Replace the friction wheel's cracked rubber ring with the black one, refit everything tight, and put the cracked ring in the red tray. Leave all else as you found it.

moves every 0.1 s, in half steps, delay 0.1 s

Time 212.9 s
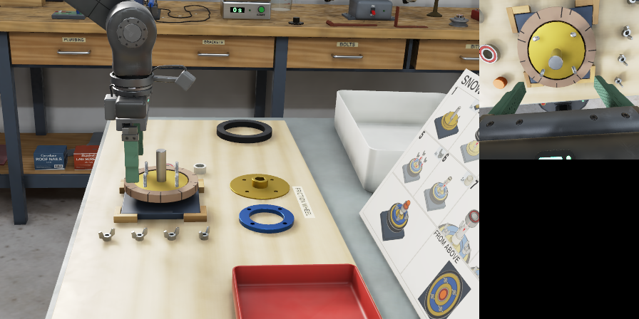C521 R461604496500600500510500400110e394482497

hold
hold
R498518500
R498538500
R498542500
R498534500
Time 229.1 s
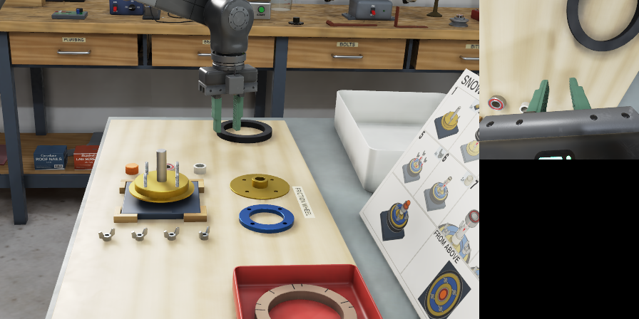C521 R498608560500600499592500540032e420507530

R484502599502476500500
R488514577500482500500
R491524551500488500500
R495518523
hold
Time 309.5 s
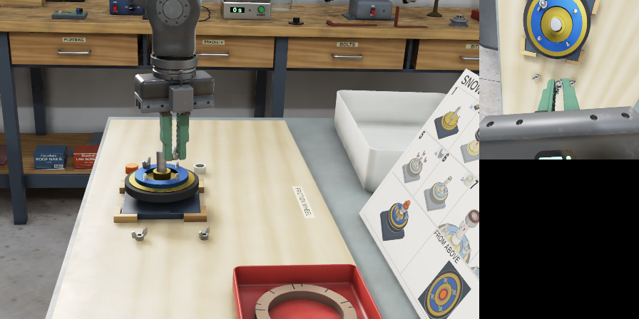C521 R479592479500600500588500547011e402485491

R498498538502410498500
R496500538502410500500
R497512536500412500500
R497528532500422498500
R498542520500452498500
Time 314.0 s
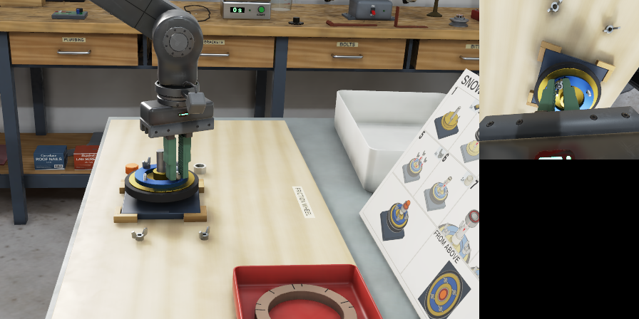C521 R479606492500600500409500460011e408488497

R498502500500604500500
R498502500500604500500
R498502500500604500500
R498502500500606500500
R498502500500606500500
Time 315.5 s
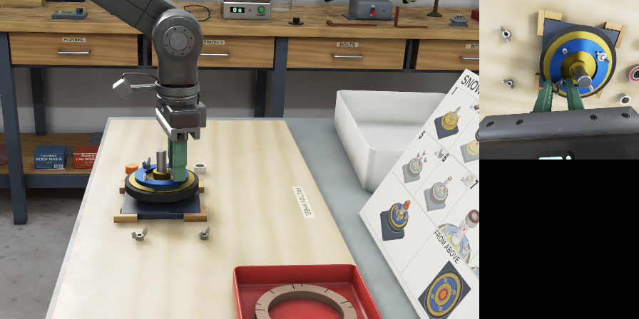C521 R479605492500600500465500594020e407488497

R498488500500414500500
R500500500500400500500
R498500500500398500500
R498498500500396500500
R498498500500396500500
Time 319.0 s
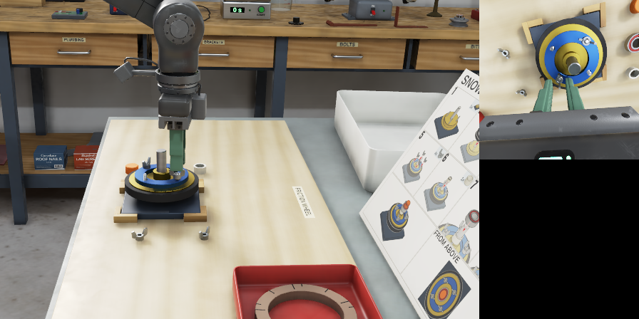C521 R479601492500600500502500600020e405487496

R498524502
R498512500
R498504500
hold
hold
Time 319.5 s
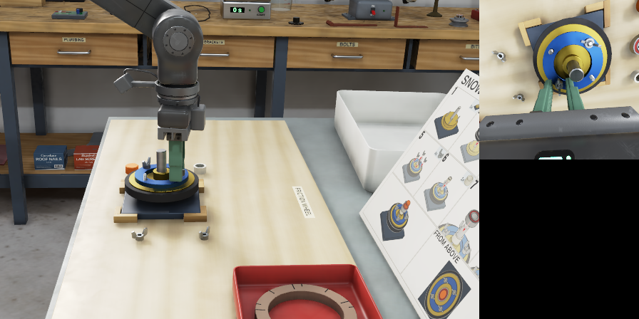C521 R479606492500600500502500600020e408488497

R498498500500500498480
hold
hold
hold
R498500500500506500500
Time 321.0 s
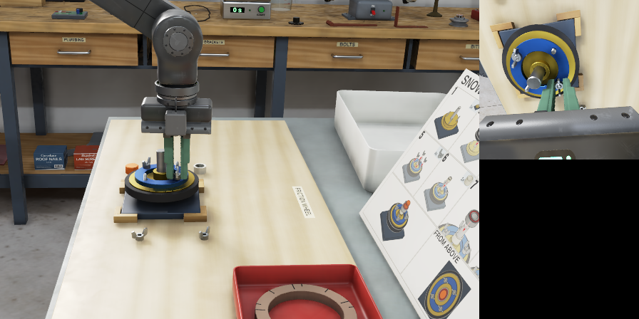C521 R479606492500600500600500505012e408488497

R498500498500606500500
R496500499500604500500
R496500499500604500500
R496500499500604500500
R496500499500604500500
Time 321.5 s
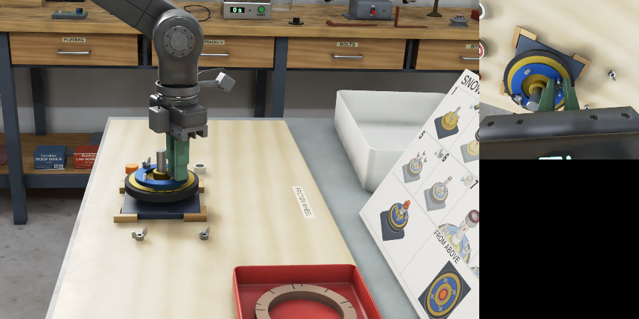C521 R479606492500600500550500414012e408488497

R496500499500606500500
R496500499500606500500
R496500499500604500500
R496500499500604500500
R496500499500604500500
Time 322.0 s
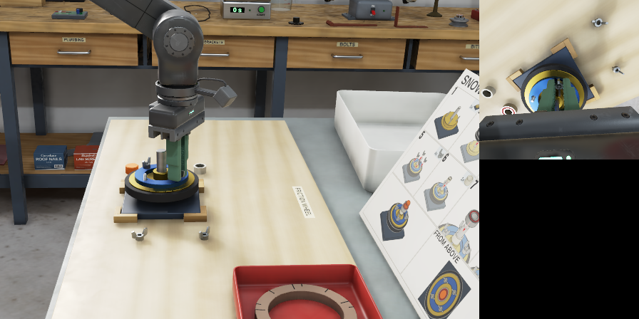C521 R479606492500600500456500410012e408488497

R496500499500604500500
R496500501500606500500
R496500501500606500500
R498500502500604500500
R498500502500604500500
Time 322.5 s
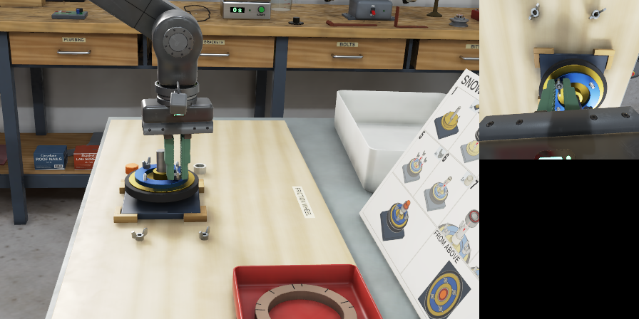C521 R479606492500600500401500488012e408488497

R498500502500604500500
R498500502500604500500
R498500502500604500500
R498500500500606500500
R498500500500598500510
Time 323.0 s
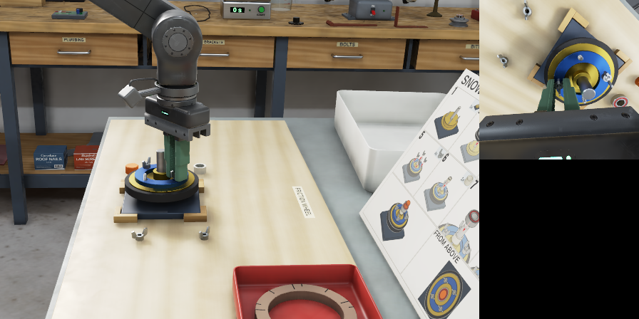C521 R479606492500600500435500576012e408488497

R498500500500560500508
R498500500500522500500
hold
hold
hold
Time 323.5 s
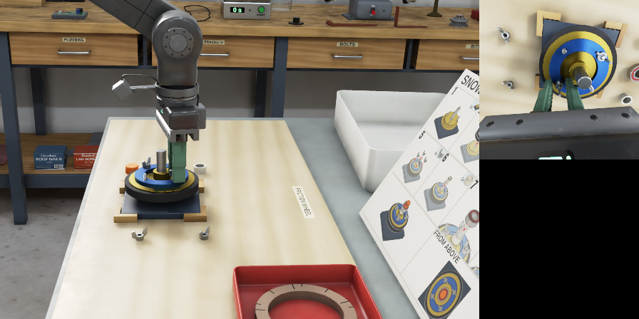C521 R479606492500600500468500595020e408488497

R498496500500498500500
R498478500500492500500
R498464500500478500500
R498472500500446498500
R498490502500414500500
R500500500500400500500
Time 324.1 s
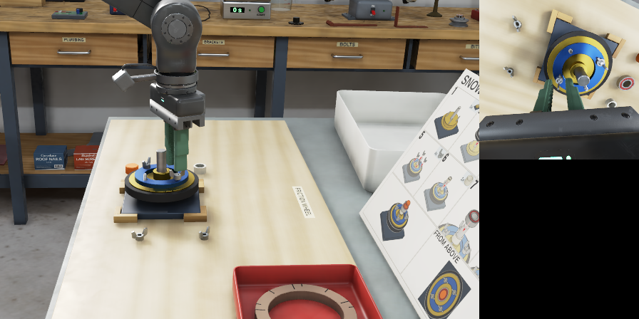C521 R479601492500600500441500581020e405487496

R500500500500398500500
R498498500500396500500
R498498500500396500500
R498498500500398500500
R498500500500398500500
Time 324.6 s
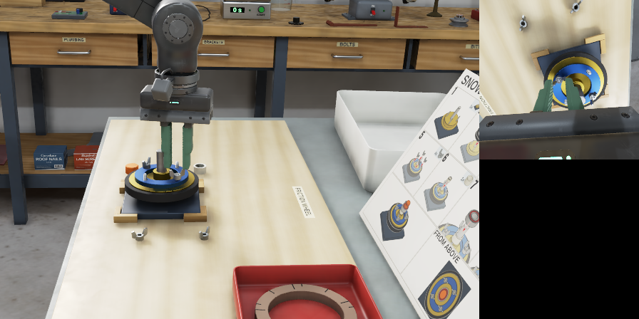C521 R479601492500600500400500507020e405487496

R496500499500396500500
R496498499500396500500
R498498500500398500500
R498498500500398500500
R498498500500396500500
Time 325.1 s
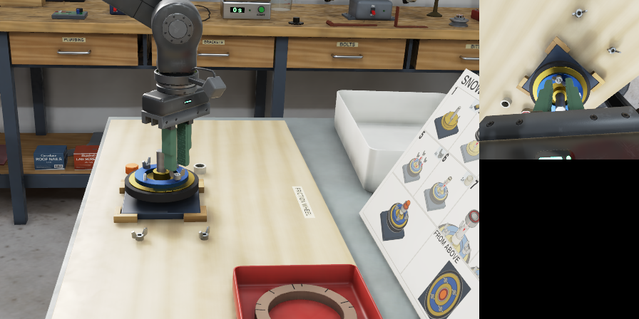C521 R479601492500600500446500416020e405487496

R498498500500396500500
R498500500500396500500
R498500500500398500500
R498498500500398500500
R498498500500396500500
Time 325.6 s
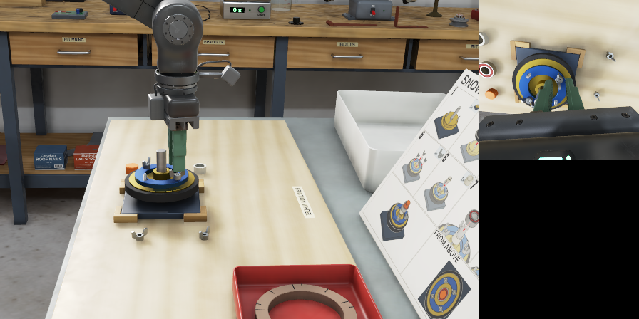C521 R479601492500600500540500408020e405487496

R498498500500396500500
R498498500500398500500
R498498500500398500500
R498500502500396498500
R498500502500396498500
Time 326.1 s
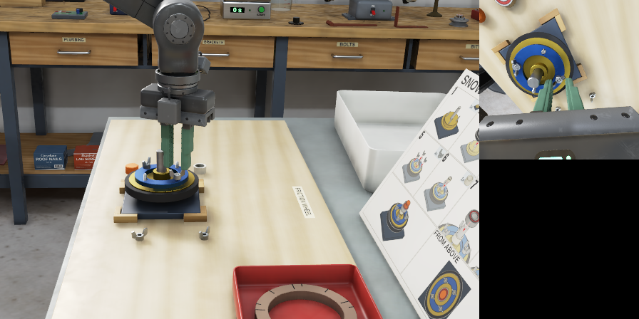C521 R479601492500600500598500482020e406487496

R496498499500396500500
R498498500500396500500
R498498500500398500500
R498498500500398498500
R498498500500396498500
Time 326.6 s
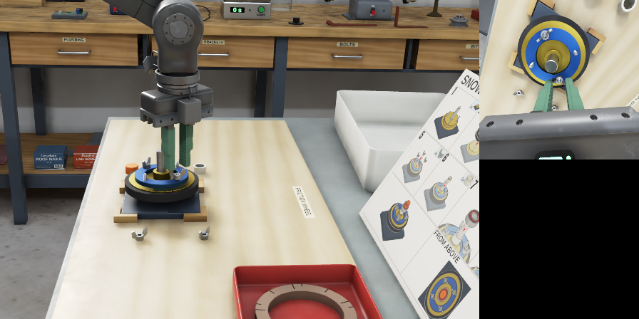C521 R479601492500600500570500572020e405487496

R498498500500396500500
R498500500500404500500
R498500500500440500500
hold
hold
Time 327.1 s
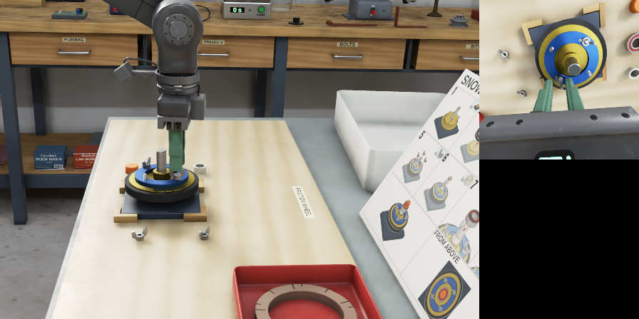C521 R479601492500600500501500600020e405487496

hold
R498512500
R498526500
R498524500
R498512500
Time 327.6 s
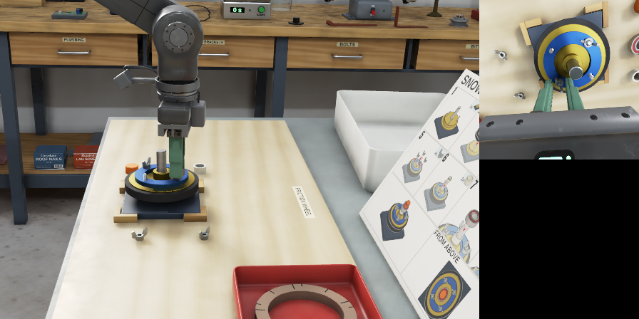C521 R479605492500600500502500600020e407488497

R498504500
hold
hold
R498498500500500500480
hold
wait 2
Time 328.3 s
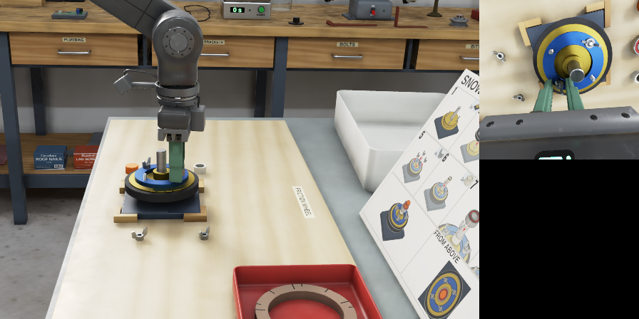C521 R479606492500600500502500600020e408488497

hold
hold
R498500500500506498500
R498500500500544498500
R498500500500584500500
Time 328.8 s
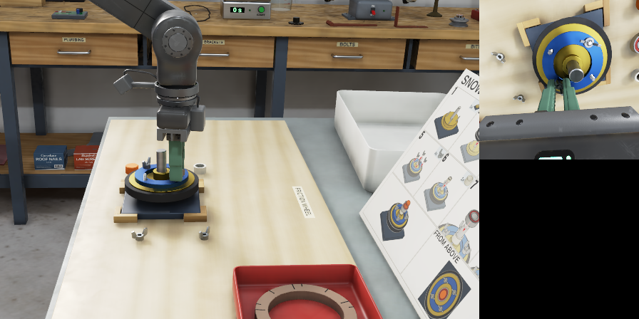C521 R479606492500600500504500600011e408488497

R498500500500600500500
R498500500500604500500
R498500500500604500500
R498500500500604500500
R498500500500604500500
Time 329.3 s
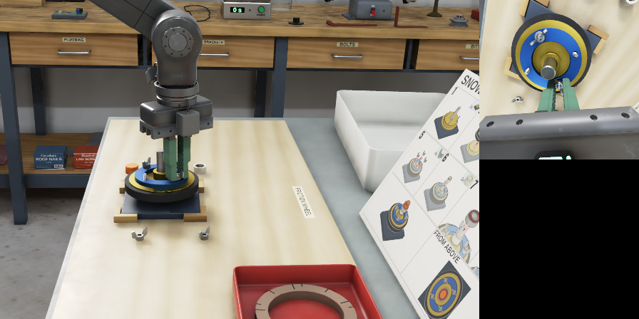C521 R479606492500600500580500560011e408488497

R498500500500604500500
R498500500500606500500
R498500500500606500500
R498500500500604500500
R496500499500604500500
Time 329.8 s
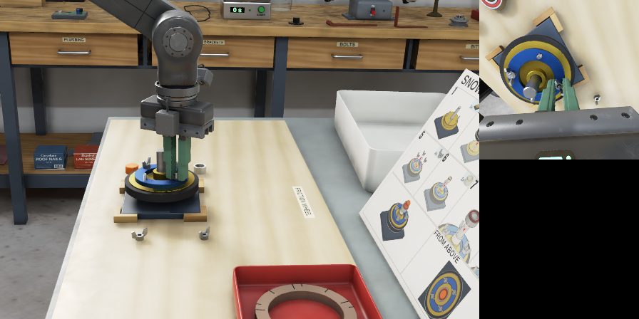C521 R479606492500600500590500456011e408488497

R496500499500604500500
R496500499500604500500
R496500499500604500500
R496500499500606500500
R496500499500606500500
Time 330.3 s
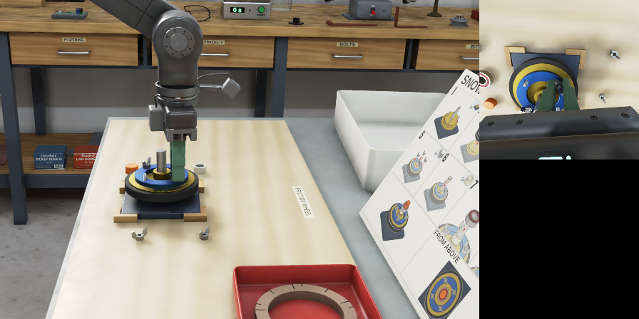C521 R479606492500600500514500401011e408488497

R496500499500604500500
R496500499500604500500
R496500499500604500500
R496500499500604500500
R498500500500606500500
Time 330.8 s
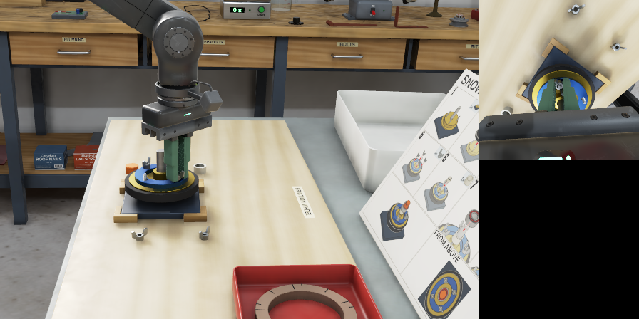C521 R479606492500600500432500427011e408488497

R498500500500606500500
R498500500500604500500
R498500500500604500500
R498500500500604500500
R498500500500604500500
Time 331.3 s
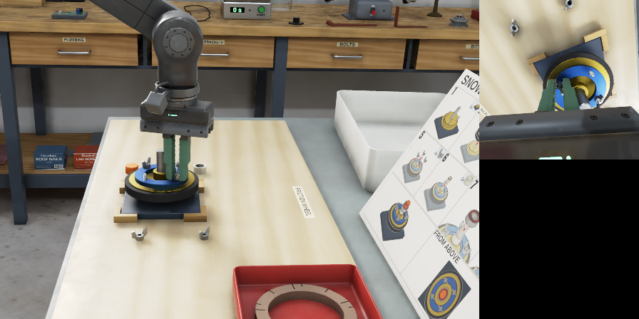C521 R479606492500600500404500527011e408488497

R498500500500604500500
R498500500500606500500
R498500500500598500510
R498500500500560500509
R498500500500522500500
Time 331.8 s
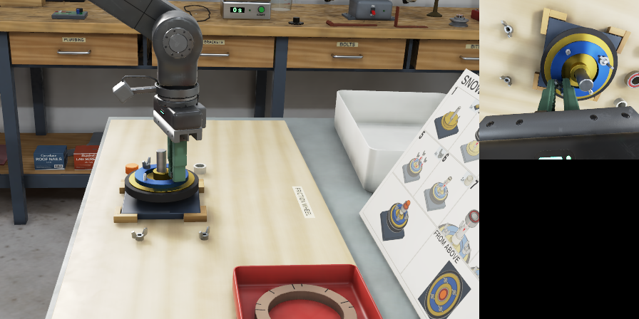C521 R479606492500600500464500593011e408488497

hold
R498496500500498500500
R498478500500492500500
R498464500500478500500
R498472500500446498500
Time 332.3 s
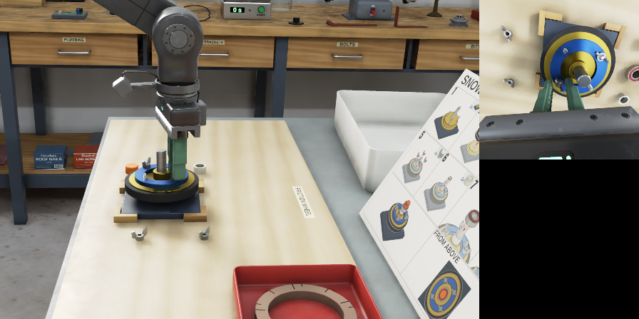C521 R479605492500600500465500594020e407488497

R498490500500416500500
R498498500500404500500
R498500502500402500500
R498500502500400500500
R498500500500400500500
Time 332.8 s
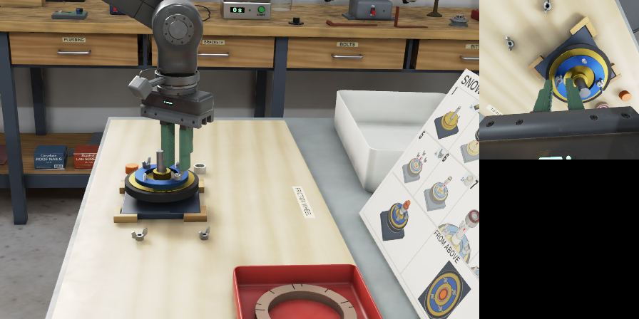C521 R479601492500600500407500538020e405487496

R498498500500400500500
R498498500500400500500
R498498500500400500500
R498498500500400500500
R498498500500400500500
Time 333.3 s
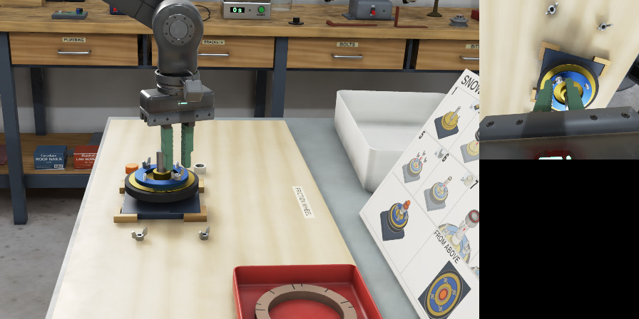C521 R479601492500600500415500447020e405487496

R498498500500400500500
R498500500500400500500
R498500500500400500500
R498498500500400500500
R498498500500400500500
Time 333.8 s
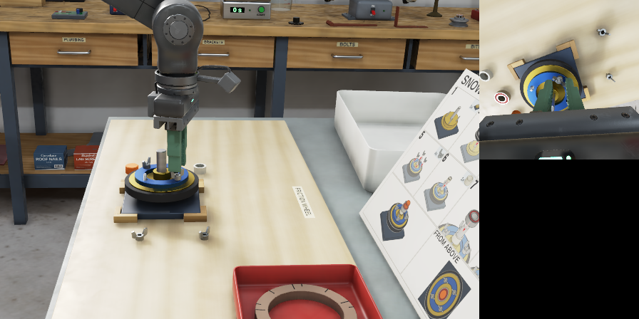C521 R479602492500600500484500401020e405487496

R498498500500400500500
R498500500500400500500
R498498500500400500500
R496498499500406500500
R498498500500442500500
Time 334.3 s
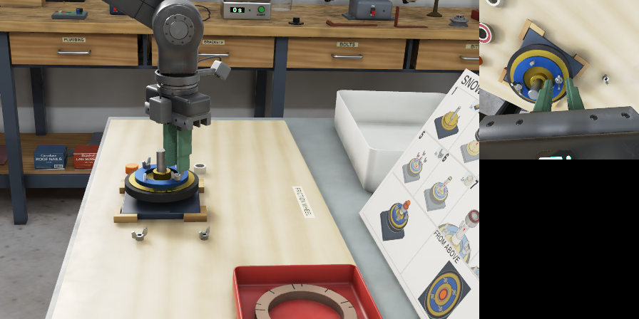C521 R479602492500600500571500430020e406487496

R498500500500480500500
hold
hold
hold
hold
R498512500500498500500
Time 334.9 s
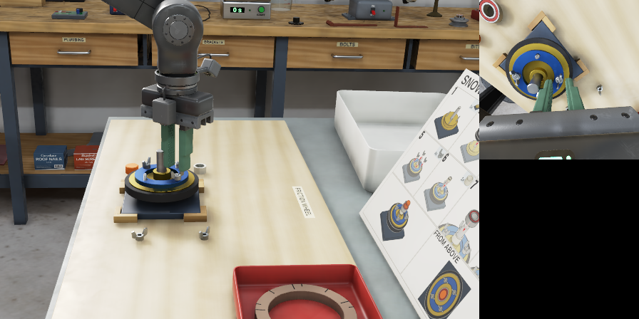C521 R479602492500600500587500451020e406487496

R498524500500494500500
R498522500
R498512502
R498506502
hold
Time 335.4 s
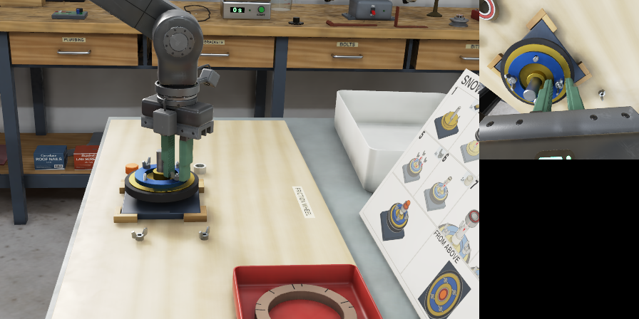C521 R479606492500600500588500453020e408488497

hold
R498498500500500500480
hold
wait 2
R498498500
hold
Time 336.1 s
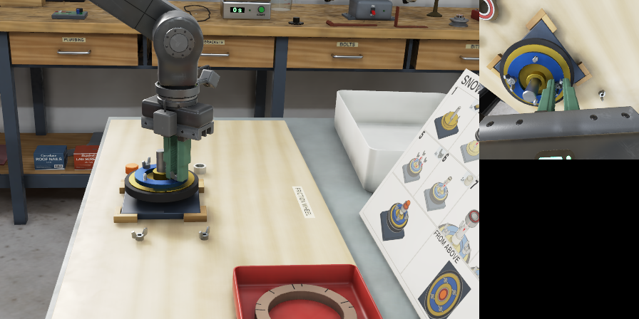C521 R479606492500600500588500453011e408488497

R498498500500506498500
R498498500500542498500
R498498500500582500500
R498498500500600500500
R498498500500602500500
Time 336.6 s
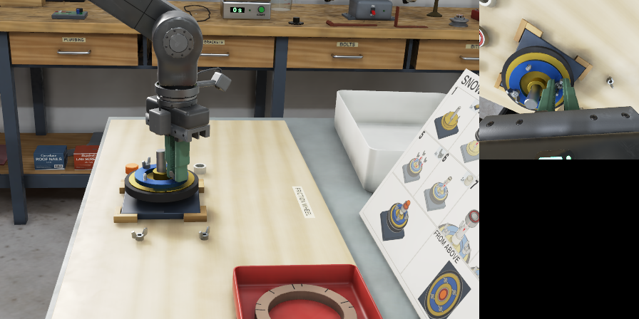C521 R479606492500600500562500421011e408488497

R498498500500602500500
R498498500500602500500
R498498500500604500500
R498498500500604500500
R498498500500602500500
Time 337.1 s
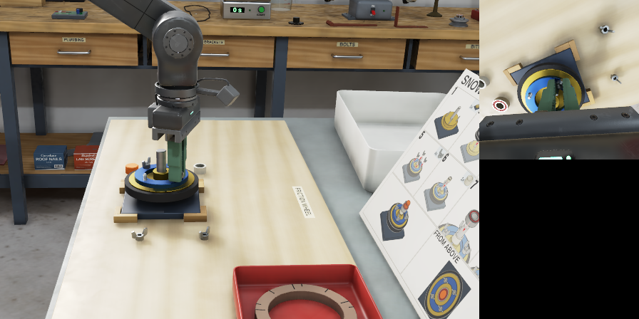C521 R479606492500600500470500405011e408488497

R498498500500602500500
R498498500500604500500
R498498500500604500500
R498498500500602500500
R498498500500602500500
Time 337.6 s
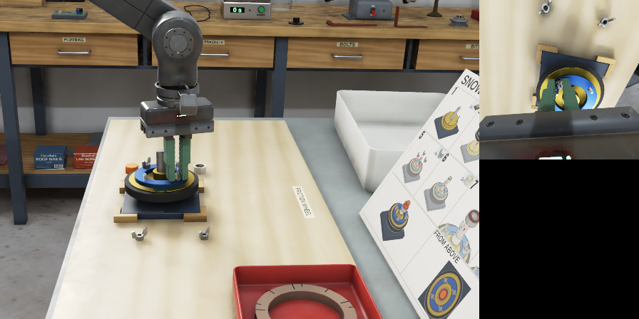C521 R479606492500600500404500471011e408488497

R498498500500602500500
R498498500500604500500
R498498500500604500500
R498500500500602500500
R498500500500602500500
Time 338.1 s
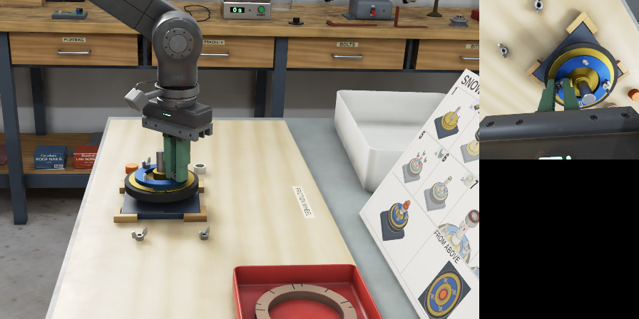C521 R479607492500600500422500563011e408488497

R498500500500596500510
R498500500500560500509
R498498500500522500500
hold
R498496500500498500500
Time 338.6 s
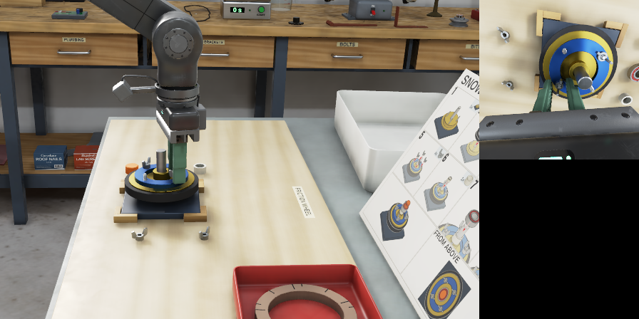C521 R479607492500600500468500595020e408488497

R498480500500490500500
R498464500500478500500
R498472500500448498500
R498490502500416500500
R500498500500400500500
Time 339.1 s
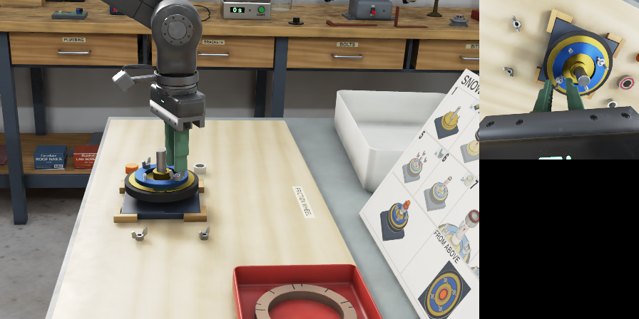C521 R479602492500600500449500586020e405487496

R500498500500396500500
R498498500500396500500
R496500499500398500500
R496500499500398500500
R498498500500398500500
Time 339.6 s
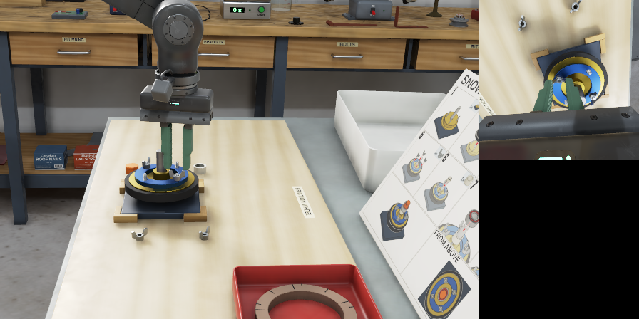C521 R479602492500600500400500498020e405487496

R498498500500398500500
R498498500500398500500
R498500500500396500500
R498498500500396500500
R498498500500398500500
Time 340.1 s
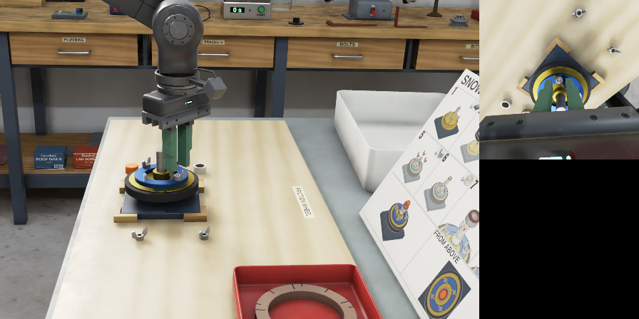C521 R479602492500600500446500416020e406487496

R498498500500398500500
R498500500500398500500
R498500500500398500500
R498498500500398500500
R498498500500396500500
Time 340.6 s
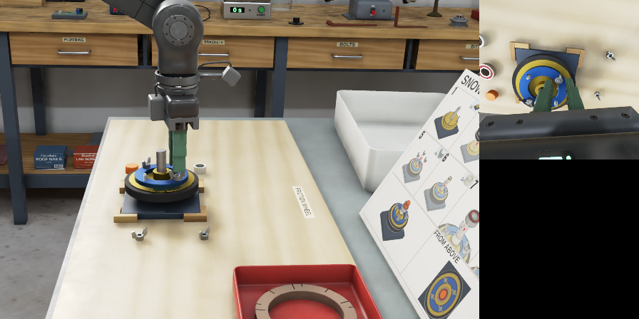C521 R479602492500600500539500408020e406487496

R498498502500396500500
R498498502500398500500
R498498500500398500500
R498498500500398500500
R498500500500398498500
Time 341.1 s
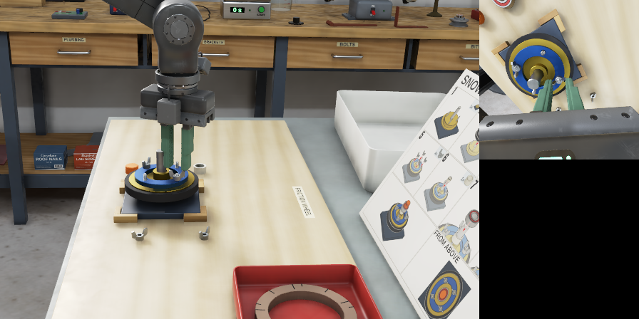C521 R479601492500600500598500480020e406487496

R498500500500398498500
R496498499500396500500
R498498500500396500500
R498498500500398500500
R498498500500406500500
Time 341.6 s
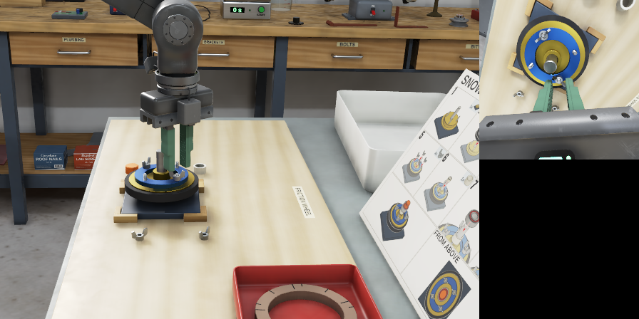C521 R479602492500600500571500570020e405487496

R498498500500440500500
hold
hold
hold
hold
R498514500500494498500
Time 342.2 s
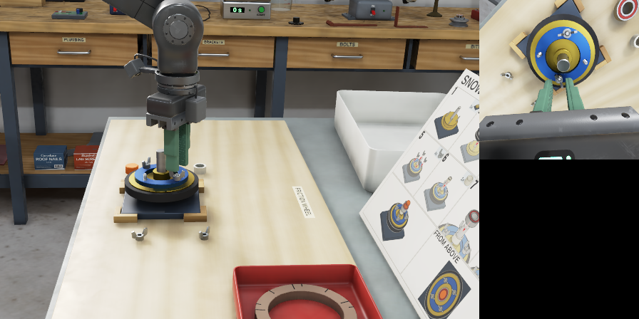C521 R479601492500600500542500591020e405487496

R496528499500490498500
R496524499500494500500
R498512500
R498504500
hold
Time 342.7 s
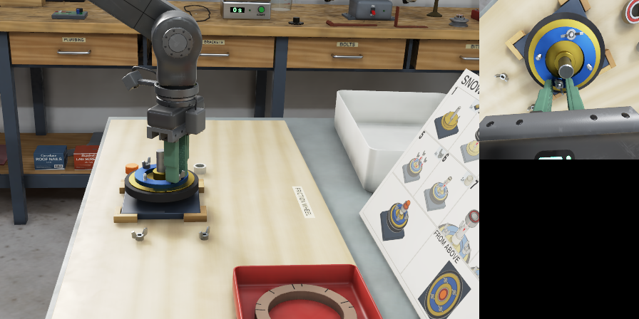C521 R479606492500600500538500592020e408488497

R498500500500500500480
hold
hold
R498498500
R498498500500508500500
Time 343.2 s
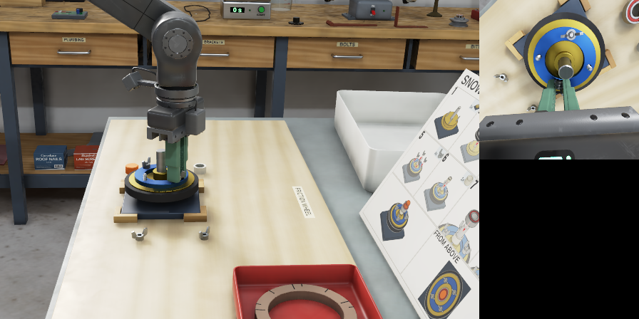C521 R479607492500600500538500592011e408488497

R498498500500544500500
R498498500500584500500
R498498500500602500500
R498498500500606500500
R498498500500608500500
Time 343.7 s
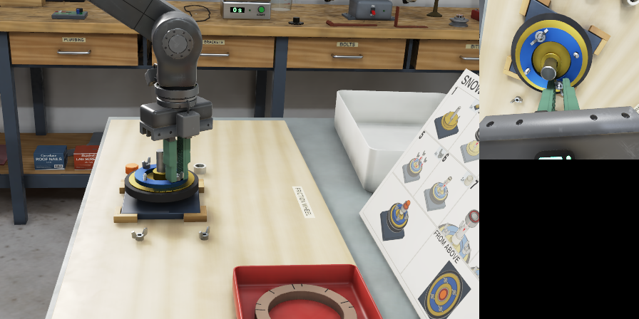C521 R479607492500600500585500553011e408488497

R498498500500606500500
R498498500500606500500
R498498500500606500500
R498498500500606500500
R498498500500608500500
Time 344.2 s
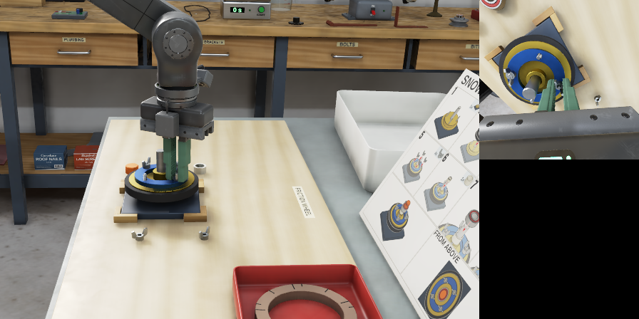C521 R479607492500600500594500465011e408488497

R496498499500608500500
R496498499500606500500
R496498499500606500500
R496498499500606500500
R496498499500606500500
